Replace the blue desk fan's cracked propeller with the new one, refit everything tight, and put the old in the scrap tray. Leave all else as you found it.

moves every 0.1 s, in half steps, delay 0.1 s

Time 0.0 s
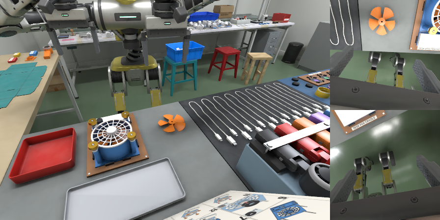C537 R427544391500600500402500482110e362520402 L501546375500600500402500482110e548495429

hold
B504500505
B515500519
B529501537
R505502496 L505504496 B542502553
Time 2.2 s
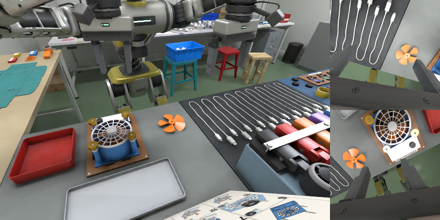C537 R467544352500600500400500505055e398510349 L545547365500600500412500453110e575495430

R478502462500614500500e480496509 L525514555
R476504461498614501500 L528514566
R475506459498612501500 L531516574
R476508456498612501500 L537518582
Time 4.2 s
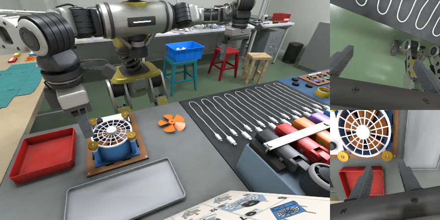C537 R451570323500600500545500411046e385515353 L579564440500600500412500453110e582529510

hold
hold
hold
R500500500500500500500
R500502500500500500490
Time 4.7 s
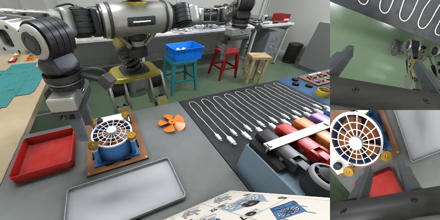C537 R451571323500600500517500401046e385515353 L580564441500600500412500453110e582529511

R504510498500504500500
R505522496500506500500
R504542494500508500500
R503556497500510500500
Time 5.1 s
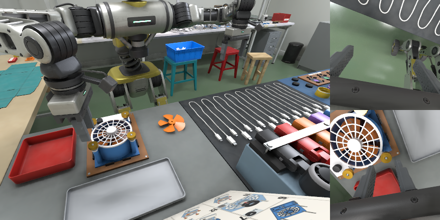C537 R451573323500600500515500401036e386515353 L580564441500600500412500453110e582529511

R502552499500510500500
R500538500500508500500
R500520500
hold
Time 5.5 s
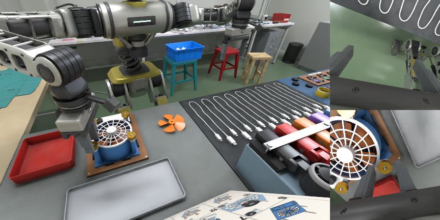C537 R452583322500600500508500400036e387519352 L580564441500600500412500453110e582529511

hold
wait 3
R498500501
hold
hold
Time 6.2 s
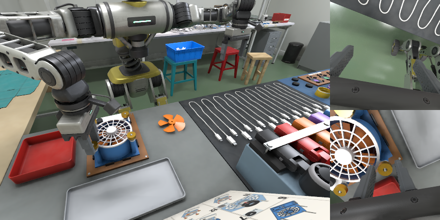C537 R451584322500600500507500400036e387519352 L580564441500600500412500453110e582529511

hold
R500498500500488500464
R500498500500472500500
R500500500500436500500
R501500502500402500500e500498500
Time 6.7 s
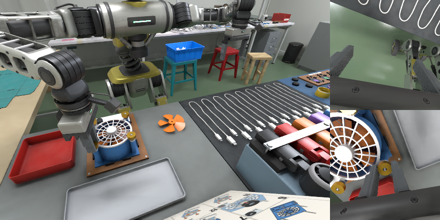C537 R452584322500600500517500401023e387519352 L580564441500600500412500453110e582529511

R501500502500386500500 Le500508496
R501500502500384500500
R500500500500382500500
R500500500502382499500
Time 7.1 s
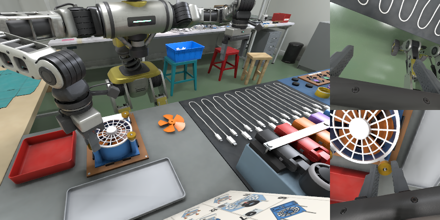C537 R452584322500600500581500441023e387519352 L580564441500600500412500453110e582530510

R500500500502384499500e500498500
R500500500500384500500
R500500500500382500500
R498500501502382499500
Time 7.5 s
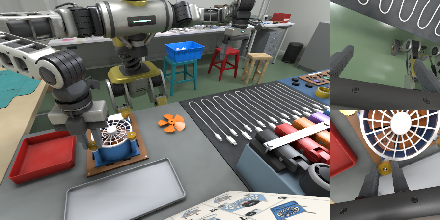C537 R452584322500600500597500523023e387519352 L580564441500600500412500453110e582530510

R498500501502384499500e500498500
R500500500502384499500
R500500500502384499500
R500500500502384499500
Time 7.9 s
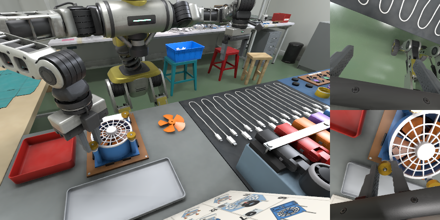C537 R451584322499600500546501589023e387520352 L580564441500600500412500453110e582530511

R500500500502382499500
R500500500502382499500e500498500
R500500500502384499500
R500500500502384499500
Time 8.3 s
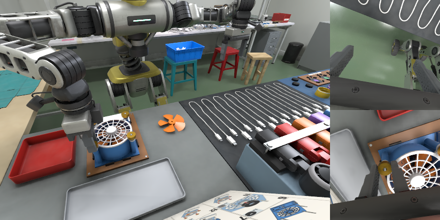C537 R451584322500600500462500593023e386520352 L580564441500600500412500453110e582529511

R500500500500382500500
R500500500500382500500e503496501
R500500500500384500500 Le502506499
R500500500500384500500
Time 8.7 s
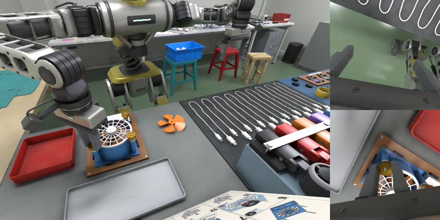C537 R451584322500600500405500532023e386520352 L580565441500600500412500453110e582530510

R500500500500382500500
R500500500500390500500
R500500500502432499500
R500500500500474500500
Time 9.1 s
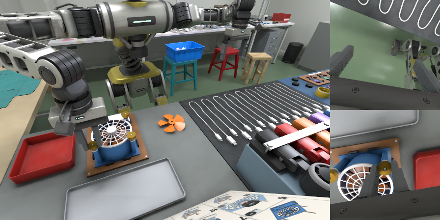C537 R452584322500600499413500450023e386520352 L580564441500600500412500453110e582530510

hold
R500500500500500500500
R500500500500502500515
R500500500500512500508
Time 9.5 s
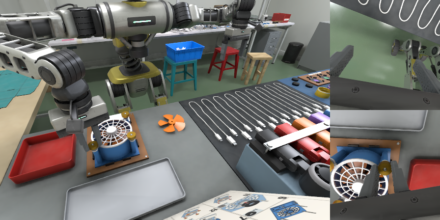C537 R452584322500600500419500441023e386520352 L580564441500600500412500453110e582530510

R500500500500528500500
R500500500500564500500
R500500500500598500500
R500500500500614500500
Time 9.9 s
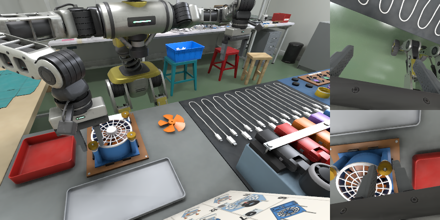C537 R452584322500600500408500462031e386520352 L580564441500600500412500453110e582530510

R500500500500616500500e502496499
R500500500500616500500
R500500500500616500500
R500500500500618500500
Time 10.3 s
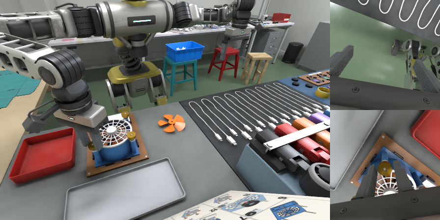C537 R452584322500600500410500544031e386520352 L580564441500600500412500453110e582529511

R500500500500618500500e502496499
R501500502500616500500 Le500504500
R501500502500616500500
R500500500501616502500e502498499
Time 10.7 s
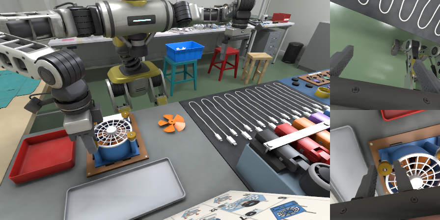C537 R452584323500600500475500597031e386520352 L580564441500600500412500453110e582530511

R499500498498618501500
R500500500498618501500
R500500500500616500500
R500500500500616500500e502496499
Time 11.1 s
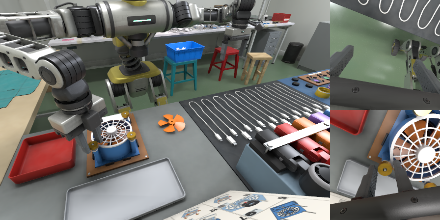C537 R451584323500600500557500582031e386520352 L580564441500600500412500453110e582530511

R500500500500616500500
R501500502500616500500
R500500500500618500500e503496501
R500500500499618503500 Le502506499
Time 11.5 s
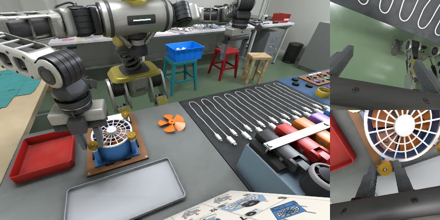C537 R452584323500600500599500510031e386520352 L580564441500600500412500453110e582529511

R500498500499616503500
R500498500500616500500
R498504501500618500500
R500500500500618500500
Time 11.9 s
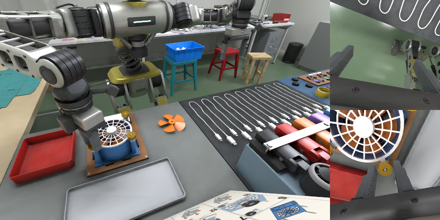C537 R452584323500600500573500431031e387518352 L580564441500600500412500453110e582530510

R500500500500608500500
R500500500500568500500
R500500500500526500500
hold
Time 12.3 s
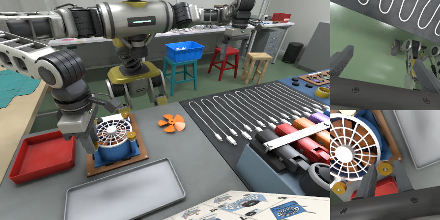C537 R451584323500600500509500400031e387519352 L580564441500600500412500453110e582530510

hold
R500500500500488500469
R500500500500470500500
R500500500500436500500
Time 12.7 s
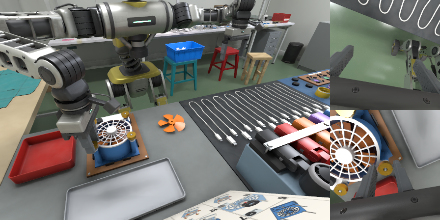C537 R452584323500600500510500401031e387519352 L580564441500600500412500453110e582530510

R500500500500402500500
R500500500500386500500e500496500
R500500500500384500500
R500500500500384500500
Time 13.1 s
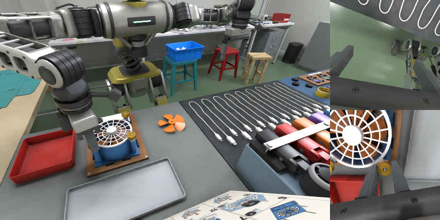C537 R452584323500600500567500425024e387519352 L580564441500600500412500453110e582530510

R500500500500382500500
R500500500502382499500
R500500500502384499500e500500500
R500500500500384500500
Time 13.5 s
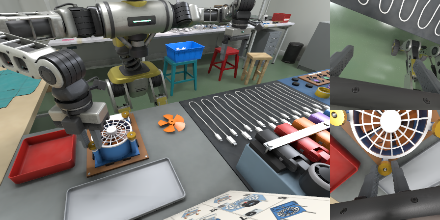C537 R452584323500600500600500502024e386520352 L580564441500600500412500453110e582530511

R500500500500382500500
R500500500500382500500e502500499
R500500500500384500500
R500500500502384499500
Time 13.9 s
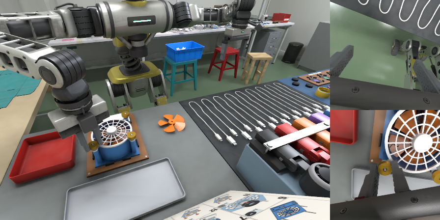C537 R452584323500600500564500577024e387520352 L580564441500600500412500453110e582530511

R500500500502382499500
R500500500502382499500e502498499
R500500500502384499500
R500500500502384499500
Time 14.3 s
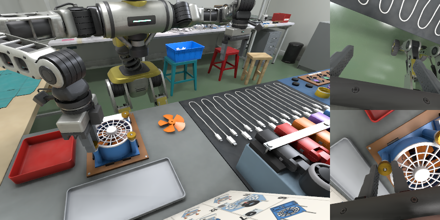C537 R452584322500600499483501598024e386520352 L580564441500600500412500453110e582529511

R500500500502384499500
R500500500502382499500e502498499
R500500500501382502500 Le501506497
R500500500501384502500
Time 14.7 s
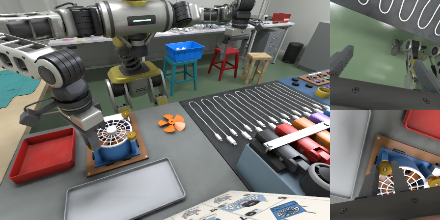C537 R452584322500600500414500551024e386520352 L580564441500600500412500453110e582529511

R500500500500384500500e500500500
R498500501502382499500
R500500500500390500500
R500500500500432500500
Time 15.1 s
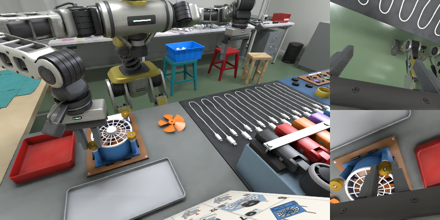C537 R452584322500600500405500468024e386520352 L580564441500600500412500453110e582529511

R500500500500474500500
hold
hold
R500500500500512500515
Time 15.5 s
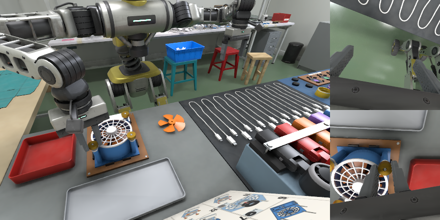C537 R452584322500600500419500441024e386521352 L580564441500600500412500453110e582530511

R500500500500530500507
R500500500500564500500e502496499
R500500500500598500500
R500500500500614500500
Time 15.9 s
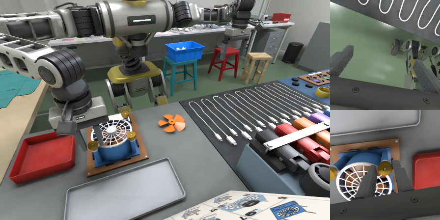C537 R451584322500600500404500471031e386520352 L580564441500600500412500453110e582529511

R500500500500616500500e503496501
R500500500500616500500 Le502508495
R501498502500616500500
R501498502500616500500
